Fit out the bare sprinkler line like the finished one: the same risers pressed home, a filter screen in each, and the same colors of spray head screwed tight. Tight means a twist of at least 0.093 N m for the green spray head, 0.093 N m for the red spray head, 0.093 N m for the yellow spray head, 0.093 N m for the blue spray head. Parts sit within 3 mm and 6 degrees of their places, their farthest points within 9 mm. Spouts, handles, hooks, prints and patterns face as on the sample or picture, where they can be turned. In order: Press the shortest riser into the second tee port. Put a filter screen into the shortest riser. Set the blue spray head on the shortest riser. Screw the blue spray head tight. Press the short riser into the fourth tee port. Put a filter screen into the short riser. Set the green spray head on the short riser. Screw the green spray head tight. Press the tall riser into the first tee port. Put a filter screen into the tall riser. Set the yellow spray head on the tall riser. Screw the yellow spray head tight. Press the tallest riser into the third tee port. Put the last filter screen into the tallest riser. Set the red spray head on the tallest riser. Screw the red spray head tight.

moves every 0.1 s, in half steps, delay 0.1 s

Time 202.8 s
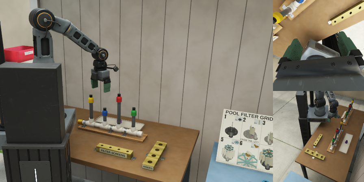C518 R451615601501600501573500432094e391521561

hold
hold
hold
hold
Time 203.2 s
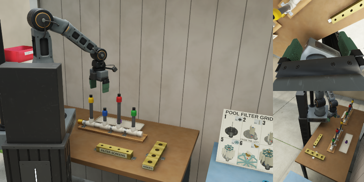C518 R450615600500600500573500432094e390521560

hold
hold
hold
hold
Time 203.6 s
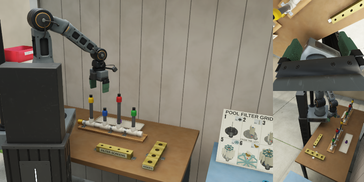C518 R450615600500600500573500432094e390521560

hold
hold
hold
hold
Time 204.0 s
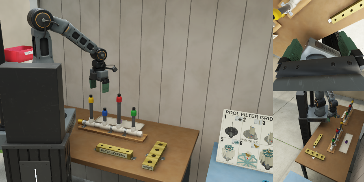C518 R450615600500600500573500432094e390521560

done
